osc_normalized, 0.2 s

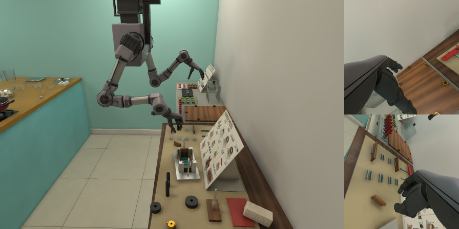R 307 -268 138, 28 -20 -94, 59 81 0, 26, tips 15 27 124, 22 67 125, 5 67 125, -11 40 66, -27 37 59. L 450 280 335, 0 0 -100, -100 0 0, 96, tips 15 12 123, 26 -105 124, 5 -106 125, -16 -106 122, -40 -102 103. Base. Camera 332 -1458 788, -4 91 -41, 100 5 0

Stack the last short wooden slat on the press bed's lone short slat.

[-0.007, 0.005, -0.211, -0.008, 0.004, 0.025, 0.46, 0.000, 0.000, 0.000, 0.000, 0.000, 0.000, 0.000, 0.000, 0.000, 0.000, 0.000, 0.000, 0.000, 0.000, 0.000, 0.000, 0.000, 0.000, 0.000, 0.000, 0.000, -1.00, 0.000, 0.000, 0.000, 0.000, 0.000, 0.000, 0.000, 0.000, 0.000, 0.000, 0.000, 0.000, 0.000, 0.000, 0.000, 0.000, 0.000, 0.000]
